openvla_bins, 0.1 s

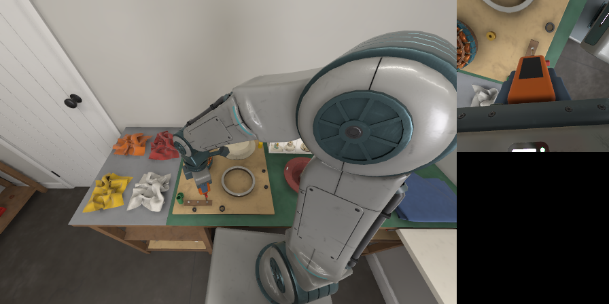R -93 111 594, 0 64 77, 41 70 -58, 42. Base. Camera 717, 0 -64 -77

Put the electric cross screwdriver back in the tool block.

128 125 125 128 128 128 74 128 128 128
